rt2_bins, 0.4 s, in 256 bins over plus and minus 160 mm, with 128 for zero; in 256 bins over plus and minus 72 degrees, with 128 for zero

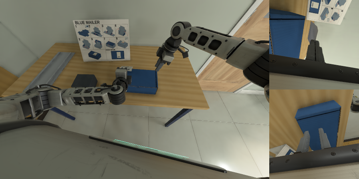R 541 -34 162, -3 26 -97, -99 -11 0, 26. L 466 146 167, 94 13 -31, 31 4 95, 0. Base. Head 12 56. Camera 109 15 534, 55 12 -83, 21 -98 0

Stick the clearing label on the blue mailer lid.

0 128 128 128 128 128 128 195 137 62 121 128 128 126 255 128 128 128 128 128
